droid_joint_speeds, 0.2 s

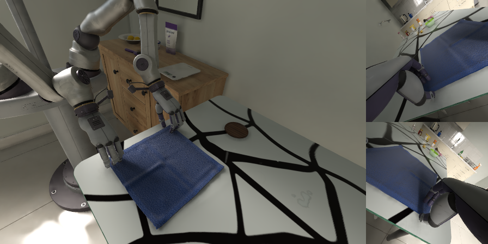R joints -19 55 112 -127 38 137, 592 -1 21, 8 -1 -100, 100 -5 8, 30, tips 16 28 137, 25 74 138, 5 75 138, -14 76 134. L joints 11 43 116 -157 28 141, 598 233 18, 8 1 -100, -99 -9 -8, 30, tips 17 -28 136, 25 -75 138, 6 -75 137, -14 -75 133. Camera 990 -129 476, -51 59 -63, 71 70 7

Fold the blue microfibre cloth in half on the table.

[0.01, 0.02, 0.00, -0.03, 0.01, 0.02, 0.72, 0.000, 0.000, 0.000, 0.000, 0.000, 0.000, 0.000, 0.000, 0.000, 0.000, 0.000, 0.000, -0.01, 0.01, -0.01, 0.01, 0.00, 0.00, 0.71, 0.000, 0.000, 0.000, 0.000, 0.000, 0.000, 0.000, 0.000, 0.000, 0.000, 0.000, 0.000]
